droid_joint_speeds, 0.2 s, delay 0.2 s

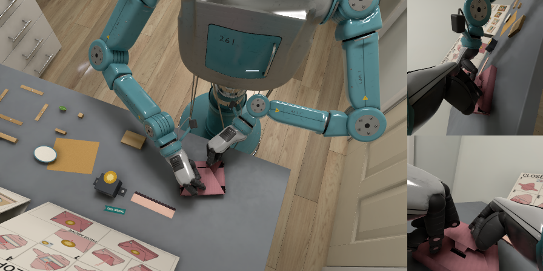R joints 32 34 -53 103 23 -26 51, 502 -31 857, 17 60 -78, 89 25 39, 0, tips 21 44 80, 17 49 125, 6 44 74. L joints 60 28 -101 119 -17 -66 70, 423 -16 857, 48 -10 -87, -65 63 -43, 0, tips 21 -44 80, 18 -41 122, 6 -43 75. Torso joints 310. Base. Camera 718 -29 1733, -40 -3 -92, -19 98 5

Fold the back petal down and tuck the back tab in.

[0.05, -0.01, -0.03, -0.06, 0.04, 0.03, -0.02, 1.00, 0.000, 0.000, 0.000, 0.000, 0.000, 0.000, 0.000, 0.000, 0.000, 0.00, 0.01, 0.00, -0.01, 0.00, 0.02, 0.00, 1.00, 0.000, 0.000, 0.000, 0.001, -0.005, 0.003, 0.000, 0.000, 0.000, 0.000, 0.000, 0.000, 0.00]
